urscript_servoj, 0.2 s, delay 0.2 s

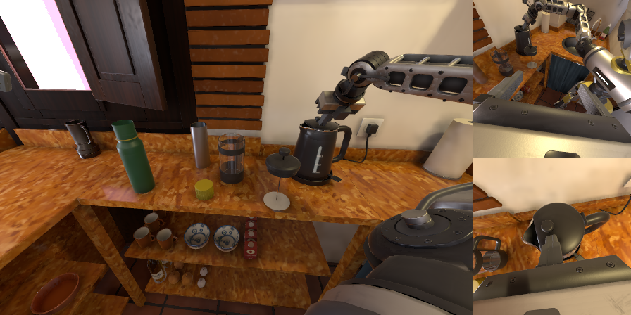R joints 44 118 -42 99 -90 60 35, 349 -639 235, 48 -39 -78, -64 -77 -1, 0. L joints 90 31 -46 84 -41 90 -45, 381 46 395, -37 -83 -43, -89 44 -8, 110. Torso joints 419. Camera 108 -56 417, 66 -55 -50, -64 -77 0
servoj([0.7765, 2.0654, -0.7280, 1.7290, -1.5703, 1.0458, 0.6099]) # right
rq_move(255) # right
servoj([1.5704, 0.5493, -0.8039, 1.4746, -0.7242, 1.5728, -0.7899]) # left
rq_move(0) # left
set_torso([0.419])

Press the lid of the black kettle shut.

servoj([0.7602, 2.0531, -0.7004, 1.7079, -1.5495, 1.0860, 0.5896]) # right
servoj([1.5745, 0.5466, -0.8044, 1.4704, -0.7240, 1.5742, -0.7882]) # left
set_torso([0.418])
